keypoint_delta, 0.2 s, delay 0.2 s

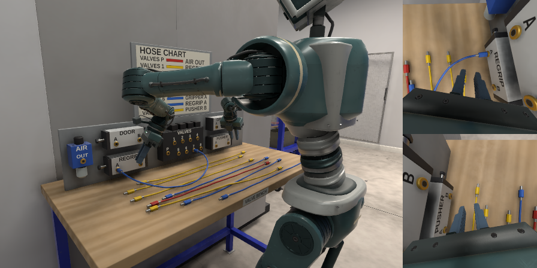R 181 290 1292, 24 87 44, 88 0 -48, 21. L -237 295 906, -46 87 -18, -38 -1 93, 21. Base. Camera 397, 0 21 98, 100 -1 0

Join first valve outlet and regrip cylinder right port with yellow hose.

R531523544535501489521501470 L508519521506499465526499477 B500500500
